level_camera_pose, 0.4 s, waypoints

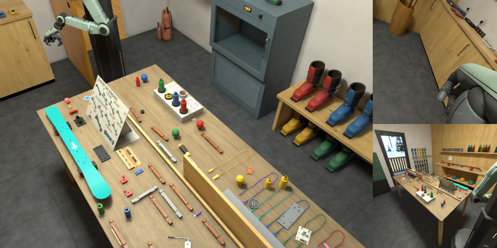R -1062 1333 2222, 0 100 0, -100 0 9, 35, tips 20 19 135, 21 94 137, 8 53 90, -13 49 79. Base. Camera 2298, 0 71 71, 100 0 0
R234833805500600500400500509035t500500500i500500500m500500500r500500500 B500500500

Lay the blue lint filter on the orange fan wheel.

Rm500500499 B506500520
